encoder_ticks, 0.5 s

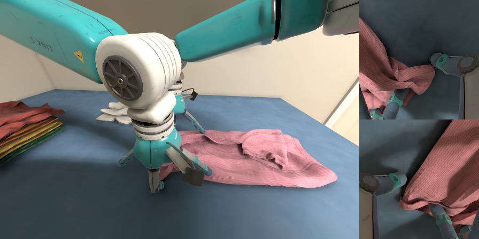R joints 86 6 -89 55 98 -75 -112, 462 45 19, -11 1 -99, -99 7 11, 44, tips 0 -29 123, 96 0 109, 0 29 123, -96 0 109. L joints 83 28 -95 115 -112 72 -76, 331 49 18, 11 -1 -99, -99 6 -11, 41, tips 0 28 123, 96 0 108, 0 -27 123, -96 0 109. Torso joints 438. Base. Head 3 32. Camera 167 5 253, 85 4 -52, 5 -100 0
3025,2111,1031,2670,3158,1199,772,44,0,-29,123,96,0,109,0,29,123,-96,0,109,2991,2365,962,3352,778,2866,1187,41,0,28,123,96,0,108,0,-27,123,-96,0,109,438,0,0,2048,2080,2407

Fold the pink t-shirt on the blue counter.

3016,2105,1029,2659,3153,1203,766,44,0,-29,123,96,0,108,0,29,123,-97,0,108,2986,2362,958,3343,772,2861,1183,42,0,28,124,97,0,109,0,-28,123,-96,0,109,438,0,0,2048,2079,2407
